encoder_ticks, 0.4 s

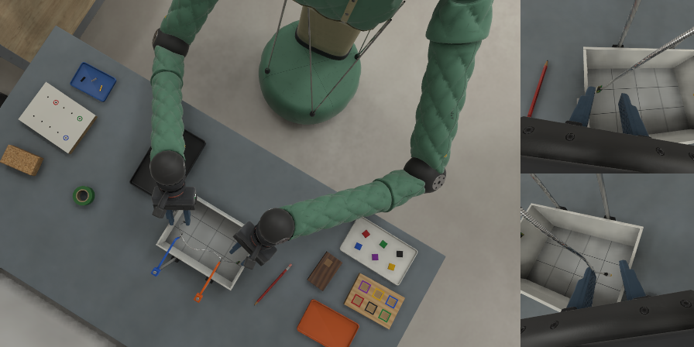R joints 35 22 -26 104 -149 82 10, 887 -144 118, 61 27 -75, 40 -92 0, 36. L joints 47 26 -47 100 -147 76 29, 907 57 117, 61 -24 -75, -36 -93 1, 36. Torso joints 680. Camera 748 41 1174, -8 -3 -100, -42 91 1
2442,2303,1749,3235,355,2982,2164,36,2585,2344,1515,3185,377,2911,2374,36,680

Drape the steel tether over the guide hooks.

2413,2349,1791,3339,392,3042,2182,36,2569,2402,1541,3292,406,2963,2398,36,682
